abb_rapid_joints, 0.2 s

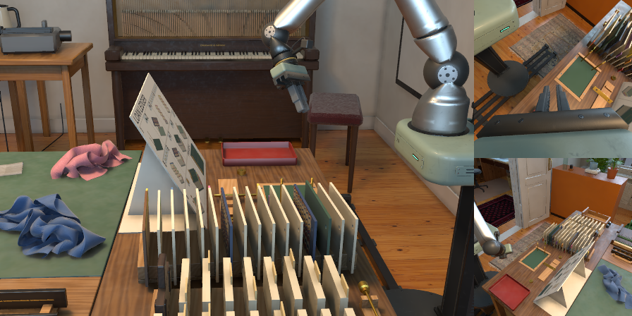R joints 18 26 8 113 29 70 14, 433 30 185, -29 56 -77, 69 68 24, 13. Torso joints 525. Base. Camera 689 1434 575, -5 -93 -35, -100 6 1
MoveAbsJ [18.4,25.9,8.0,112.5,28.6,70.2,13.7], vmax, fine, tool0;
g_MoveTo 12.5;
Set_torso [524.9];
Set_base [0.0,0.0,0.0];

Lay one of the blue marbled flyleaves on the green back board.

MoveAbsJ [15.7,28.9,10.0,112.0,34.9,68.8,18.7], vmax, fine, tool0;
Set_base [0.0,0.2,0.0];
